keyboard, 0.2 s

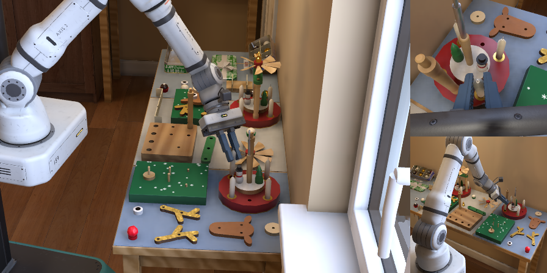R 95 957 1522, 33 70 -63, -89 -1 -46, 13. Camera 1052, 1 51 86, 100 -2 0

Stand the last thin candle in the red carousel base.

> f3 x3
